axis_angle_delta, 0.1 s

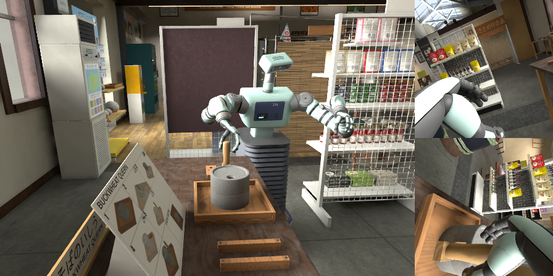R 759 -360 184, 34 -33 -88, 72 70 1, 54, tips 13 6 105, 18 73 105, 3 73 105. L 617 201 203, 44 -37 -82, -90 -25 -37, 47, tips 13 -9 104, 17 -69 105, 3 -69 105. Base. Camera 1798 -519 517, -96 7 -26, 8 100 -2

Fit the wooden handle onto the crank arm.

right position: -0.1 0.1 0.2; gripper: 5.4; thumb: 0.0 0.0 0.0; index: 0.0 0.0 0.0; middle: 0.0 0.0 0.0
left position: 0.0 0.0 0.0; gripper: 4.7; thumb: 0.0 0.0 0.1; index: 0.0 0.0 0.0; middle: 0.0 0.0 0.0
base: 0.0 0.0 0.0
